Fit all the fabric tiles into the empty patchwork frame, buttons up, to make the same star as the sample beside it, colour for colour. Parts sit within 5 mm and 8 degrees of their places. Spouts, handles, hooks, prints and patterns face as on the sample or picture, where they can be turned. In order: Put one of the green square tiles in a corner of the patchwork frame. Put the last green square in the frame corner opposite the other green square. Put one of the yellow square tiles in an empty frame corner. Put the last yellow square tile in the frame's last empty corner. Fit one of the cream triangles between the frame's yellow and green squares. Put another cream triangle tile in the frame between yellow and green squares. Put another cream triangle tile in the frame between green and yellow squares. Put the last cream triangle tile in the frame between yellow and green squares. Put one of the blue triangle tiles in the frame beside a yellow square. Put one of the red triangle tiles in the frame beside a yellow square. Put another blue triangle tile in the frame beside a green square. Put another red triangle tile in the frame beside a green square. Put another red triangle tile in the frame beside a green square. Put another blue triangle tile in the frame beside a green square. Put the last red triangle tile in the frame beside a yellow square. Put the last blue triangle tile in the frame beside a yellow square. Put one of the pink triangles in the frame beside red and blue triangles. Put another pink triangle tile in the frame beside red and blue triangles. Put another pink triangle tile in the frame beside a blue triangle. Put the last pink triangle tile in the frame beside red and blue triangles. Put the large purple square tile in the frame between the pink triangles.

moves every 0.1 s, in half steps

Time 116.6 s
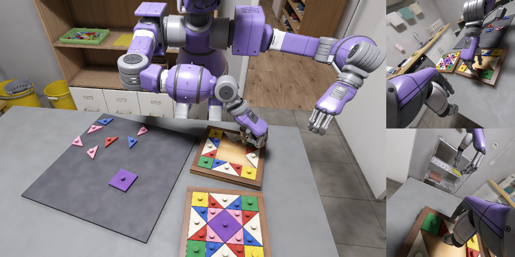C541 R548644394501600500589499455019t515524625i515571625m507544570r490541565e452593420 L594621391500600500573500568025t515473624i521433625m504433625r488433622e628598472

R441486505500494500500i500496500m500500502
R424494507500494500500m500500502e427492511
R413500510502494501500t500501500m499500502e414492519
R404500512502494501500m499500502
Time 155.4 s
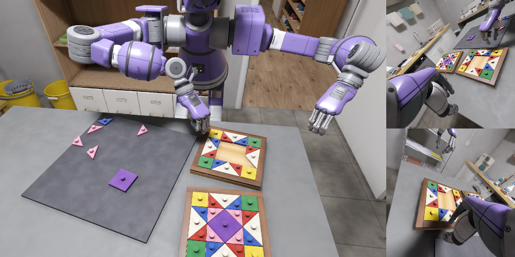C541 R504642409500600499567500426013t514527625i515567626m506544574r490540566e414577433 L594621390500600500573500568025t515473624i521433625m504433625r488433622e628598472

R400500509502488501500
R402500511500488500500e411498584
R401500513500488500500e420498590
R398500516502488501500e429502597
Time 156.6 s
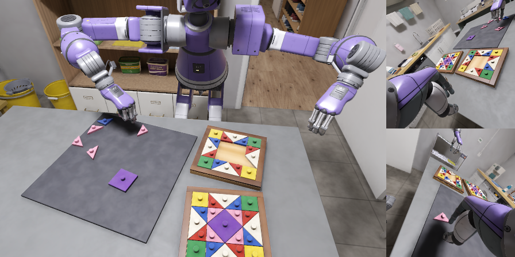C541 R436642423500600499585499448013t514527625i515567626m506544574r490540566e378588495 L594621391500600500573500568025t515473624i521433625m504433625r488433622e628598473

R404502534501486502500
R413502533502486501500
R418504530502488501500e507520543
R434512524501488502500e505518526
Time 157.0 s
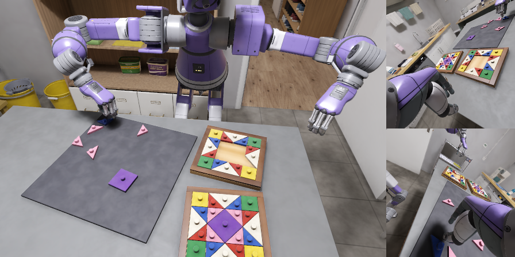C541 R419643429501600500589499455013t514527625i515567626m506544574r490540566e378593508 L594621391500600500573500568025t515473624i521433625m504433625r488433622e628598472

R454518517499490502500
R471518509499494502500
R484516504501496502500
hold
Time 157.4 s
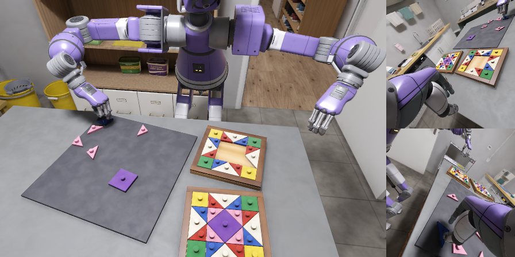C541 R412647432500600500592500460013t514527625i515567626m506544574r490540566e379594511 L594621391500600500573500568025t515473624i521433625m504433625r488433622e628598472

R500504500
hold
R500500500
hold
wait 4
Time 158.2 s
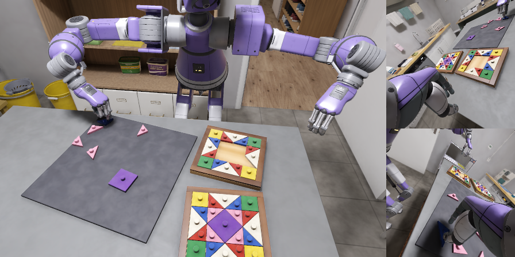C541 R412647432500600500592500460013t514527625i515567626m506544574r490540566e379594510 L594621391500600500573500568025t515473624i521433625m504433625r488433622e628598472

R500510500t500503500i500495500
R499520502t501506500i501492500
R499520502
R500514500t500506499i501492499
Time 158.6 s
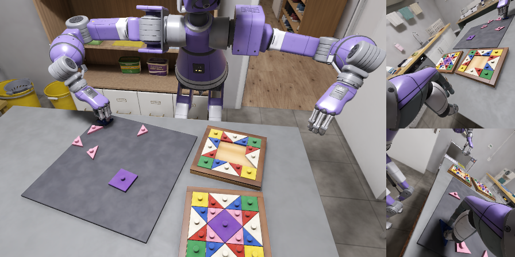C541 R412650432500600500592500460005t515532625i516560626m506544574r490540566e379594510 L594621391500600500573500568025t515473624i521433625m504433625r488433622e628598472

Rt500505500i501493500
Rt500501499i500497499
Rt500505499i501494498m500500499r500500499
Rt500505498m500500497r500500497
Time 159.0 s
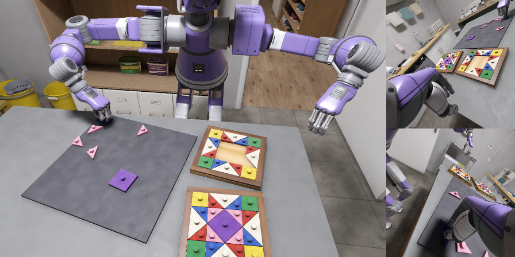C541 R412651432500600500592500460003t515533625i516558626m506544573r490540565e379594510 L594621391500600500573500568025t515473624i521433625m504433625r488433622e628598472

Rt501508498i501493498
Rt501507498m500500497r500500497
Rm500500497r500501497
R500498500
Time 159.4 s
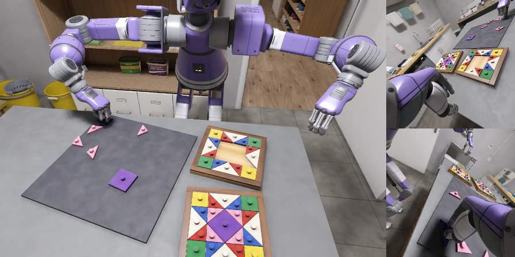C541 R412651432500600500592500460002t515534624i516557626m506544569r490541561e379594510 L594621391500600500573500568025t515473624i521433625m504433625r488433622e628598472

R501484498
R505468497500504500500
R519462493500510500500
R535462486501516498500
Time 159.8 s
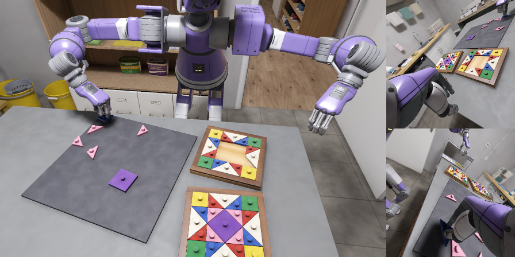C541 R415644431500600500589500455002t515534624i516558626m507544569r490541561e379594511 L594621391500600500573500568025t515473624i521433625m504433625r488433622e628598472

R556474478501522498500
R572490470500524500500
R586500465500526500500
R591500462498526499500
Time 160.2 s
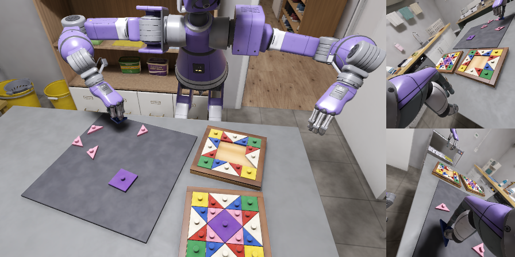C541 R431642424500600501580501440002t515534624i516558626m507544569r490541561e378591504 L594621391500600500573500568025t515473624i521433625m504433625r488433622e628598472

R593500461498526499500
R595500461500526500500e503468410 Le500502500
R595500461500526500500e510464399
R593500461498526499500e523462392
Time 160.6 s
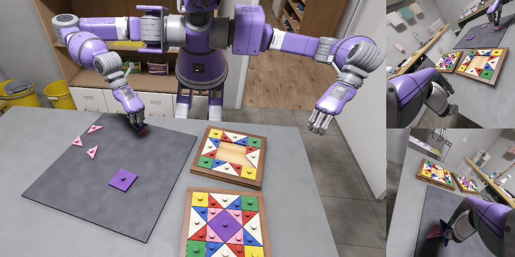C541 R452642416499600501567501425002t515534624i516558626m507544569r490541561e379585484 L594621391500600500573500568025t515473624i521433625m504433625r488433622e628598472

R595500461499526498500
R595500461499526498500
R595500461500526500500
R595500461500526500500
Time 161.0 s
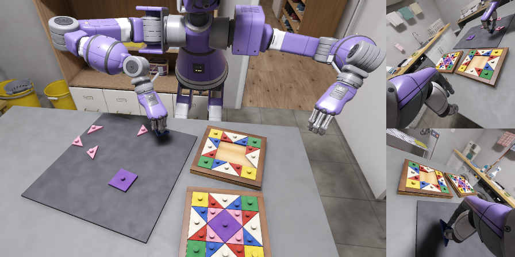C541 R472642407499600501551501414002t515534624i516558626m507544569r490541561e389579459 L594621391500600500573500568025t515473624i521433625m504433625r488433622e628598472

R595500461499528498500e583490392
R595500461499528498500e593488401
R593500461498526499500
R593500461500526500500
